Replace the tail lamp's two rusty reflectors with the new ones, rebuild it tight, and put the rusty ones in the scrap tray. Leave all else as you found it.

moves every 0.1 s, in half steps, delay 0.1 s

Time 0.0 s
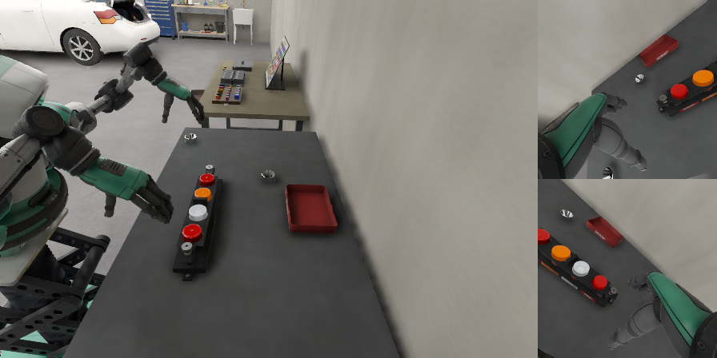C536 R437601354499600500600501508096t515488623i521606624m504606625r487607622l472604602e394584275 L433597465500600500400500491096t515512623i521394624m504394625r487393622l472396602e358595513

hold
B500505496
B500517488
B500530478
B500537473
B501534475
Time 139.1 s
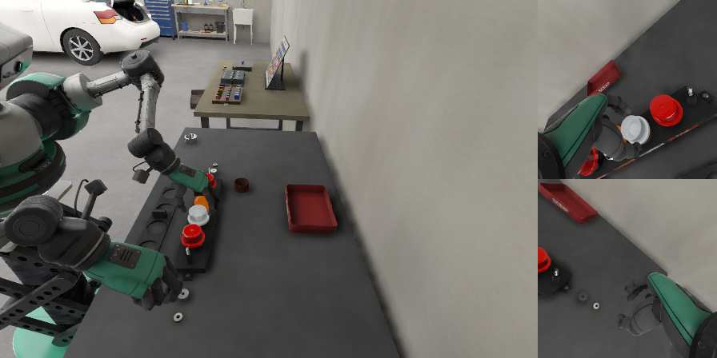C536 R453616318500600500600500501031t515524624i523569626m506570625r490540566l479540560e357582273 L457631391500600500400500499053t515487624i524418625m506420625r490460566l479461560e407561470

Lt500496500i500502500m500502500
R498500504t500501500i500499500m500499500 L500498500t501489498i499504499m500504498r500500498l500499498
R499502522500504500500t501506499i500496499m500497499l500500499 L498484500t502478495i499508498m500509497r500500497l501500497e496488498
R502504544500508500500t500501500i500499500m500499500l500499500 L500464502t502473493i499513498m500513496l501500497e492480504
R503504572500510500500t501506499i500496499m500497499r500500499l500500499 L505438514r500500497l501499497e485470513
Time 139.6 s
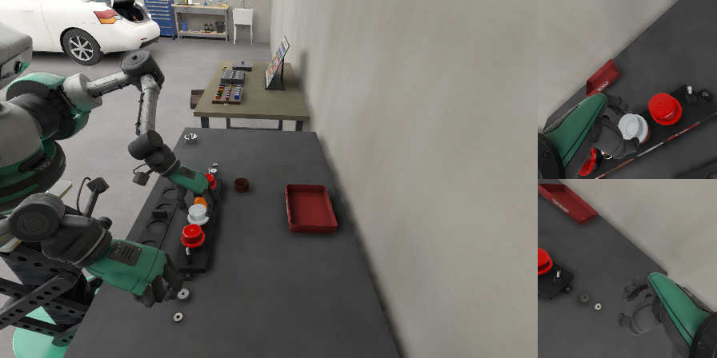C536 R453616322500600500600500498025t515527624i523567625m506568625r490540566l479539559e359581274 L457628391500600500400500499042t516480624i524423625m506423625r490460563l479461557e407560470

R504506594500510500500t500498501i500501501m500500501r500500501l500499500 L511428533t501474493i499515498m500516496r500500497l501500497
R503506606500510500500i500501500e573482529 L521444563l500500498
R505506608500512500500r500500501e578478538 L530474589t502473493r500500497l500500498
R503506608500512500500i500501500 L537494606l500500498
R503508608500510500500 L537498608
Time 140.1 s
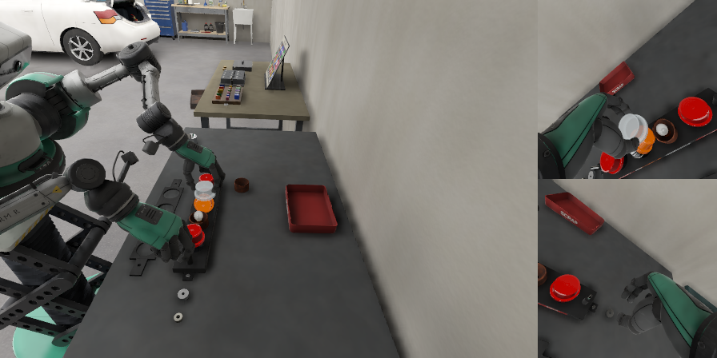C536 R455618347500600500599500489027t515526625i523568625m506568626r490540567l479539559e378577282 L463618407500600500400500499041t515481624i524424625m507424625r491460559l479460553e401557484

R503508606500510500500 L535500606t502476494i498512498m499513497r499499498l500499498
R505508606500510500500e581484570 L535500606t502479495i498510498m499511497e467516565
R503508608500510500500e576484578 L535500606t502476494i498512498m499512497e465514556
R503508606500510500500e570486583 L535498608t502479495i499510498m500511497r500499499l500499499e466516552
R503508606500510500500e564492589 L535498608t502476494i499512498m500512497e466518546
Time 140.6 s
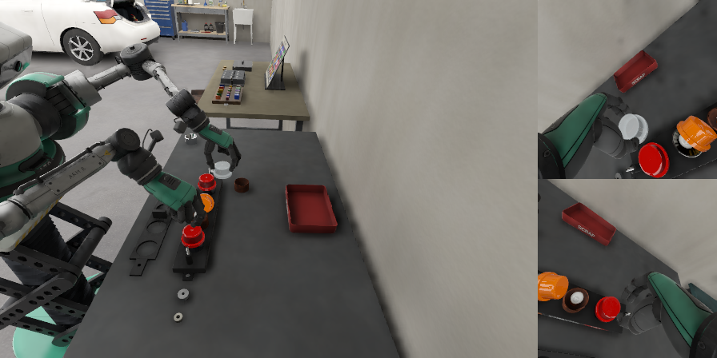C536 R456620374500600500598500480028t515526625i524568626m506568626r490540567l479539559e398574300 L472618434500600500400500499042t515481624i523424625m506424625r490459557l478459551e392562500

R503512598502512500500e556494591 L535498606t502474493i499514497m500514496r500499499
R501524574502510500500 L535500606t502472492r500498499
R502530544500510498500 L535500606
R501524516 L535506604
L534518596e485520519
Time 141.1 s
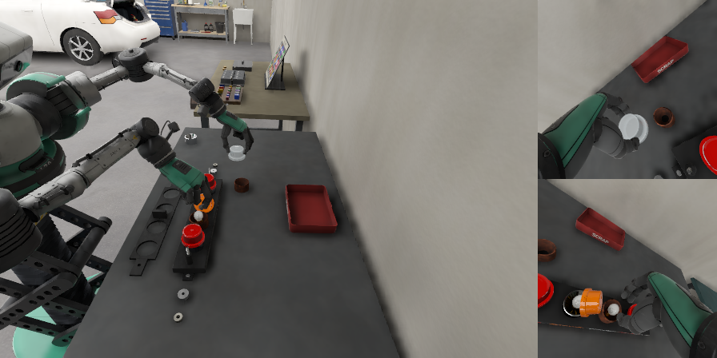C536 R456625391501600500596499471028t515526625i524568626m506568626r490540567l479539559e407575316 L481618461500600499400500499041t516481624i524424625m506424625r490457556l478459551e385567509

L524548577e491520514
R498498500 L516578553
L507596526
L504594510
L500572500t501475494i499513498m500513497
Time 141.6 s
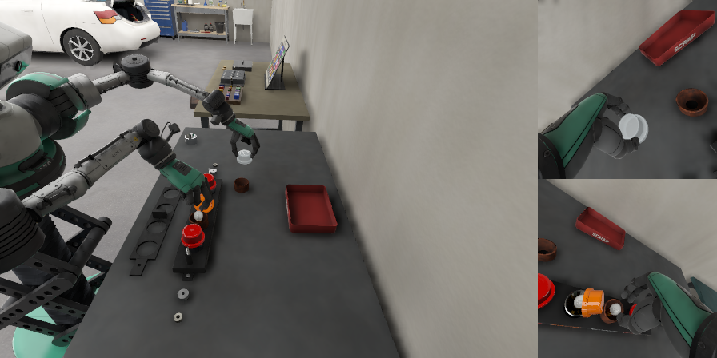C536 R456626391501600500596499472028t515526625i524568626m506568626r490540567l479539559e407575316 L485637474500600500400500499041t516480624i524424625m506424625r490457556l478459551e385574511

L498546498t500481496i499510498m500510497
L498520498
hold
Lt501477494i499511498m500511497
Lt502474494i499512498m500512497
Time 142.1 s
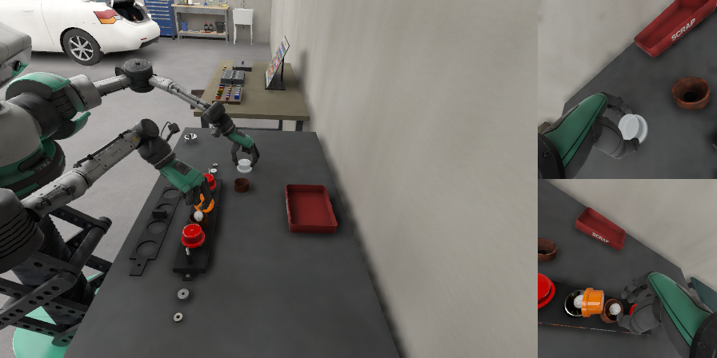C536 R456625391501600500596499472028t515526625i524568626m506568626r490540567l479539559e407575316 L485643473501600500400501499042t515481624i524424625m506424625r490457556l478459551e386576511

Lt502472492i498513497m500514496
R500508498 Lt501485497i499507499m500507498
R500524496 Lt500501500i499500500m499500500
R500540496 Li500499500m500499500
R500544496 Lt500501500i500498500m500498500
R500536498t500506500i500494500m500494500 Lt500501500i500498500m500498500
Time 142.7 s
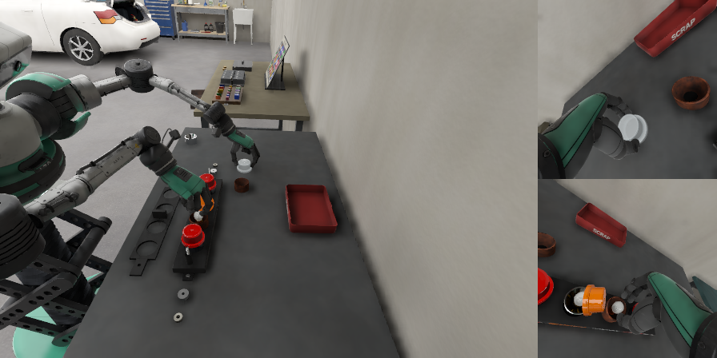C536 R456632390501600500596499472028t515526625i524568626m506568626r490540567l479539559e407578315 L485643474500600500400500499046t515483624i524422625m506423625r490457556l478459551e386576511

R500522500 Lt500502500i500497500m500497500
R500510500t500506500i500494500m500494500 L498486500t500505500i500496500m500496500r500502504l500500502e500486498
Rt500501499i500498499 L500464500m500497500l500501503e496482500
R498502500t501512496i499493497m500495497r500500498l500501499 L500444500t500503500i500499500r500502507l501502506
Rt503524492i498487496m500490495r500500497l501501498 L500436500
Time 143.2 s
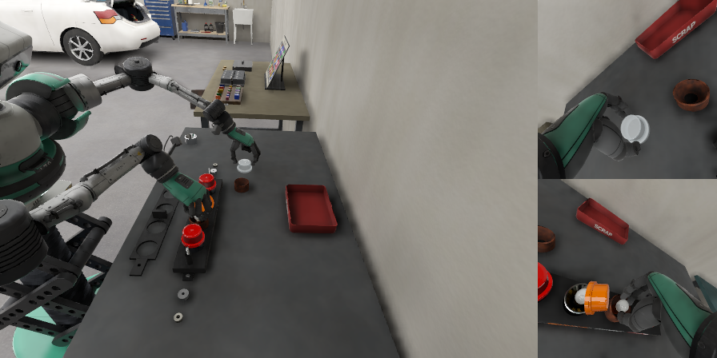C536 R456635390501600500596499472018t515530624i524564625m506562626r490540566l479539559e407579315 L485637474501600500400501499054t514488624i524418625m506419625r490459560l478460554e385574511

Rt503524492i498487496l501501497 L500450500l500500503
Rr500500497 L500472500r500500502l500500502
Rt503524490i497485495m499489495r500500497l501500498 Lr500500502l500500502
Rt503527489i497483494m499488494r500500497l500500498
Rt504528488i497482494m499487494r500500497l500500498 Lr500500502
Rr500500497l500500498 Lt501499500l500500501
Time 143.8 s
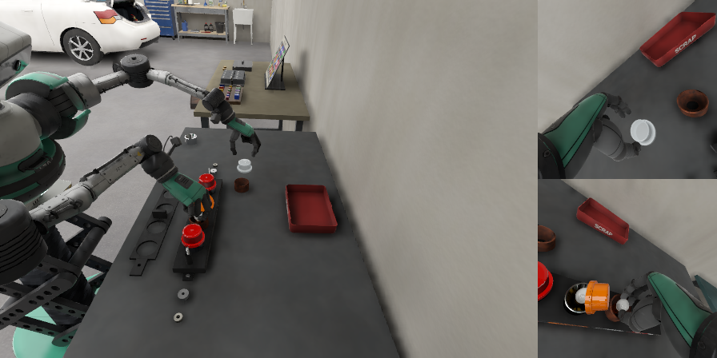C536 R456635390501600500596499472015t515532624i524564626m505560624r490540561l479540555e407579315 L484631474500600500400500499055t514488624i524419625m506419625r490459565l479461559e385572512

Rm500488495l500501498
Rt504528488r500501497l500501498
hold
hold
R500502500500490500500i497482493m500489495r500501499l500501499
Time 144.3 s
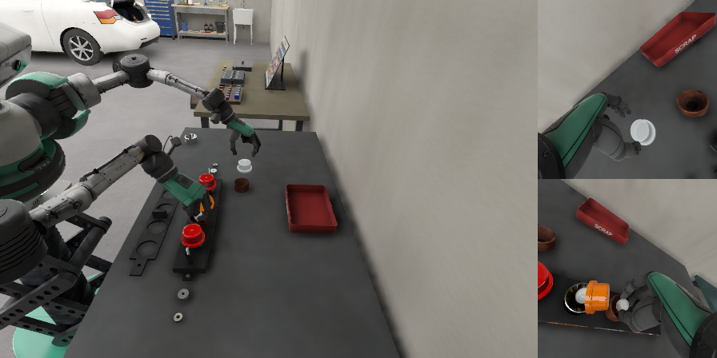C536 R456635390501600500596499472015t515533624i524564626m505560624r490541557l478541552e407579315 L484631474500600500400500499054t515488624i524419625m506419625r490459566l478461560e385572512

R502502500500478500500
R502502498500466502500
R502500500500458502500r499501499e484498465
R502500500500446500500
R502500500500432500500t499529487m501492496r499501499
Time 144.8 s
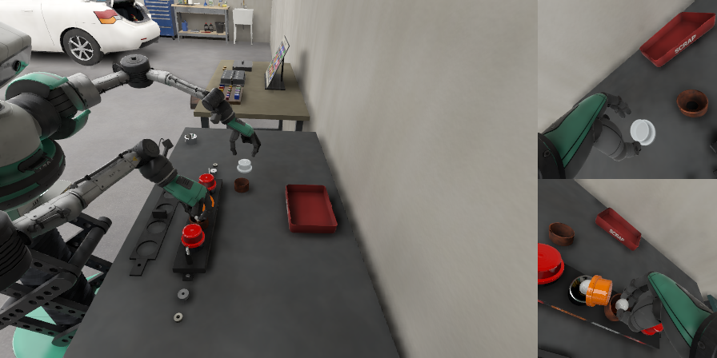C536 R456635389500600500600500501014t519532624i523565626m505557624r490542556l478542551e404580308 L484631473500600500400500499054t515488624i524419625m506419625r490459566l478461560e385573512

R502500502500414500500e466504448
R502498502500400500500t496529488i498480493m500494497
R502496504500396500500
R502496502500402500500
R502496502502410500500t502527488i496482493m500490495r500501500
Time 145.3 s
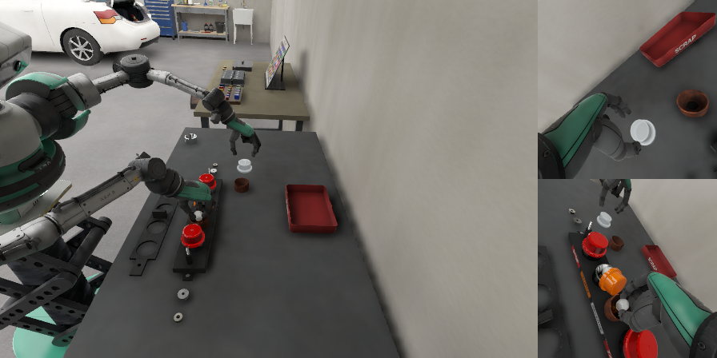C536 R457635390500600499568501573014t513533624i525564625m505560625r489542556l478542551e398582299 L484631474500600500400500499054t515488624i524419625m506419625r490459566l478461560e384572512

R502494500502416500500 L500498500
R500496500500426498500
R500496500500438498500e517514523
R500498500500460500500
R500498500500482500500t506528488m500489495
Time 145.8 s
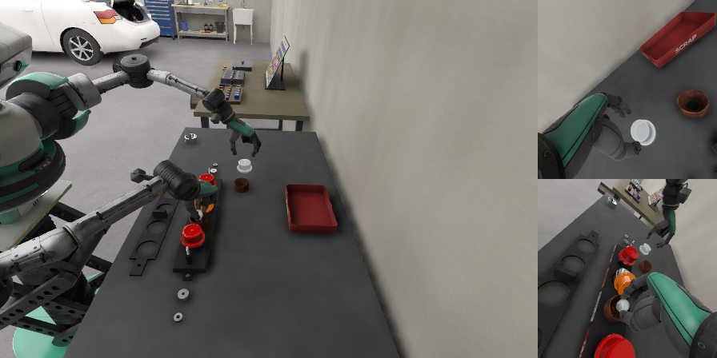C536 R457634390500600500517499599014t512533624i524564625m506560624r490543556l478542551e400586303 L485631474500600500400500499054t515488624i524419625m506419625r490459566l478461560e385572512

Rt506526489i497483494
Rt505519494i498487496m500493498r500500499l500500499
Rt504519493
R500494500 L498490498t500505500i500496500m500496500
R500478500t504520493i497486495 L498468494
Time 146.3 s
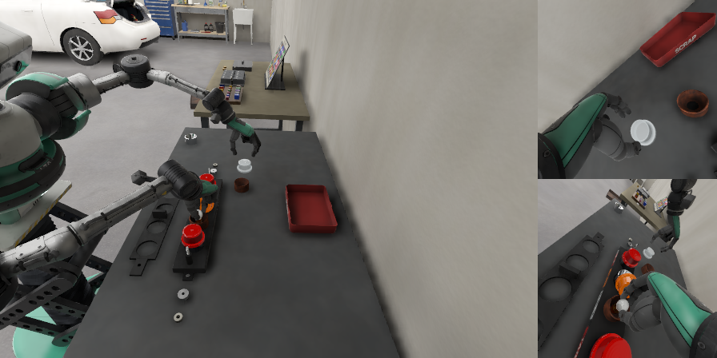C536 R457634390500600500515500599015t514533624i525564626m506560625r490543555l478542550e401586303 L484630473500600500400500499055t515488624i524418625m506418625r490459566l478461560e384572512

R500456498 L491452476e500478496
R498428496 L481456441e506474490
R497418480 L468472408m500499500e513474481
R496432448 L463488392e521480475
R496462414 L463498388e525478469
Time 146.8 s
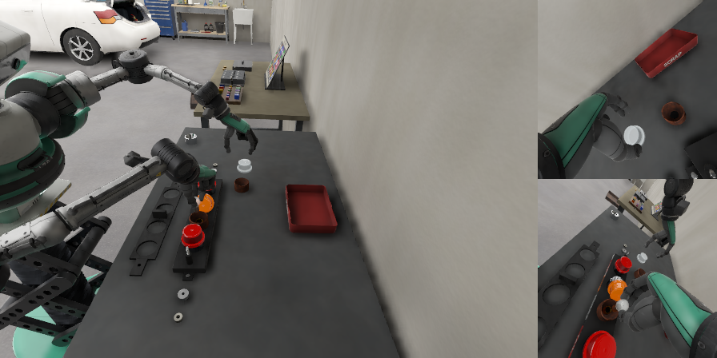C536 R457618385501600500515500599015t514532624i524564625m505560625r490543555l478542550e399580301 L479622458501600500400501499063t515492624i524415625m506414625r490459566l478461560e386567509

R495484396t504522492i497485495m500493497 L463502388
R495490390t504525490i497483494m500492496 L463496386
R493498388t505527489i497482494m500490496 L461498388
R495500390t505529488i497481493m500490495e452502458 L461498390e535482444
R495500390e454498462 L463500390e537478438
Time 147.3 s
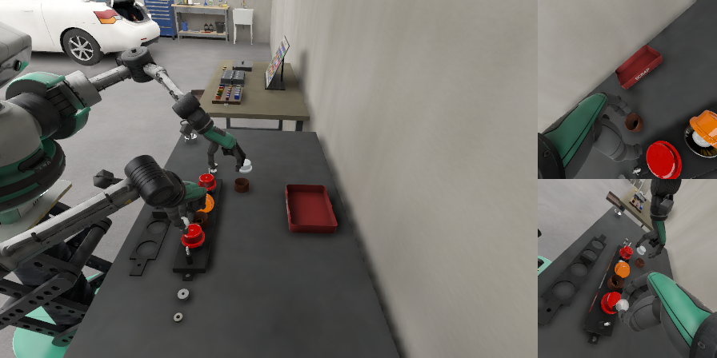C536 R456616358501600501515499599014t515532624i525564626m506560625r490543555l478542550e387582288 L470622429501600500400501499063t515493624i524415625m506414625r490459566l478461560e395562498

R495500390t504527489i496482493m500491496 L463500390e537482432
R495498390t504521492i496485494m500494497 L463498388e535484428
R495500390 L461500390e534488423
R495496392t504523491i498484494 L463500390e530488419
R495500400t503520493i498485495m501495498 L467510402e528498421
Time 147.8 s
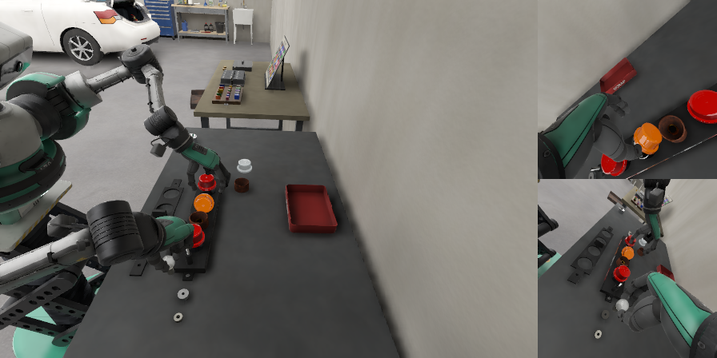C536 R454616330501600501515499599015t516532624i523564625m505559624r490543555l478542550e376583281 L460622401500600500400500499063t515493624i524415625m506414625r490459566l478461560e403558479

R498498418t502520493 L475524429e521506441
R499498444 L486530459
R499500474m500495498 L495522486
L498508498
hold
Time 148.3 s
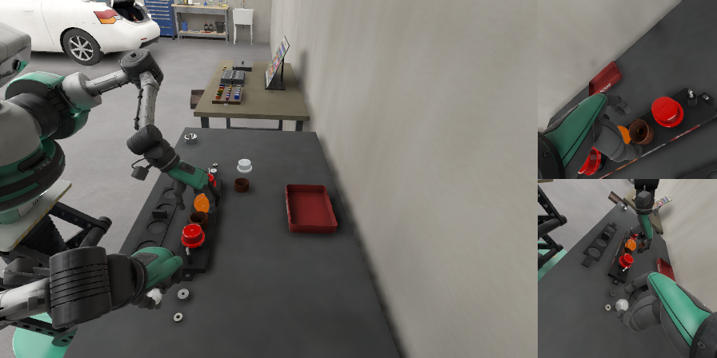C536 R454616317501600501515499599015t516532624i524564625m506560624r490543555l478542550e373582280 L457627391500600500400500498063t515493624i524415625m506414625r490459566l478461560e407560470

hold
R498500500 L500498500
hold
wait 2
L498518500
L498540500
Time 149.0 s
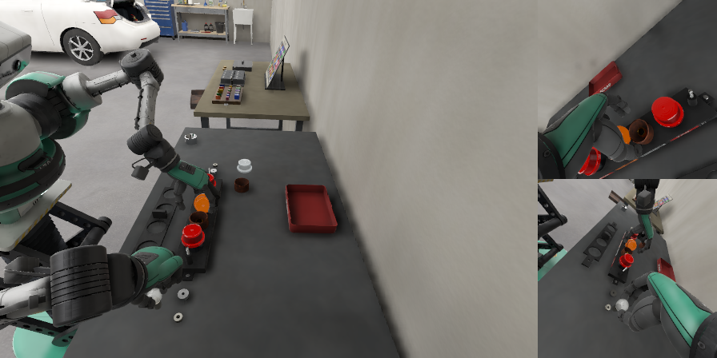C536 R454616317501600500515500599015t516532624i524564625m506560624r490543555l478542550e373582279 L457628391500600500400500498063t515493624i524415625m506414625r490459566l478461560e407560470

L498552500
L500550500t500496500i500504500m500503500
L500534500t500491500i500509500m500508500e504508492
L498518502t500487500i500512500m500512500e502502492
L498504500t500497500i500502500m500501500
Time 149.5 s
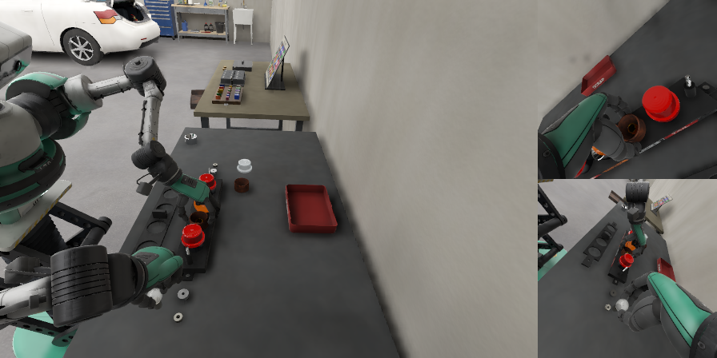C536 R454616317500600500515500599015t516532624i524564625m506560624r490543555l478542550e374583279 L457638391500600500400500499048t515485624i524422625m506421625r490459566l478461560e408564469

L500498500t500490499i499504500m500503499r500500498l501500498
L500486500t501480496i499509499m500508498r500500497
L500468502t502473494i499514498m500512497l501500497
L502440500m500512497r500500497
L510422496t502473493i498517497m500515496r500500497l500500498
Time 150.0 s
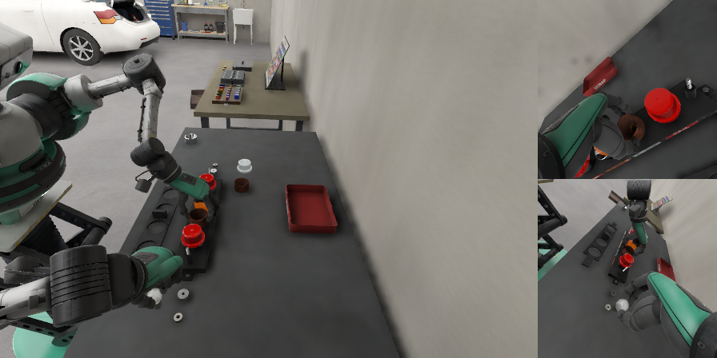C536 R454616317501600500515500599015t516532624i524564625m506560624r490543555l478542550e374583279 L457632391500600500400500499044t515482624i524423625m506422625r490459563l479461557e408562470

Rt501520493m500496499 L541426486l500500498e495476482
L575446475t503472493r500500497l500500498
L600472465l500499498
L606498463
L598530467r500499497l500499498
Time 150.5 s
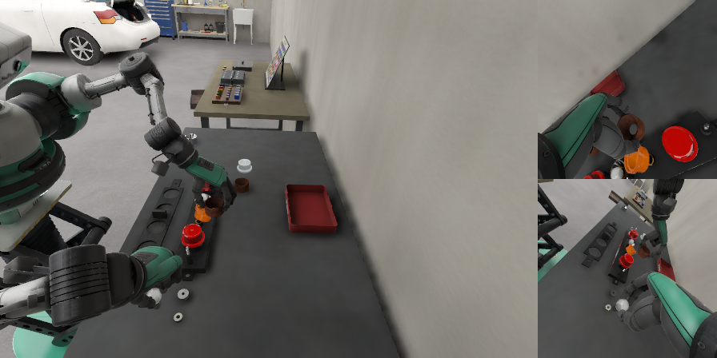C536 R454616317501600500515500599015t515532624i524564625m506560625r490543555l478542550e373583279 L475621384499600500400499499044t515482624i524424625m506423625r490459559l479460554e409563459

L577562476e513552435
L545588486e510550454
L516598495i499515497r499499499l500499498
L502584500
L498556500
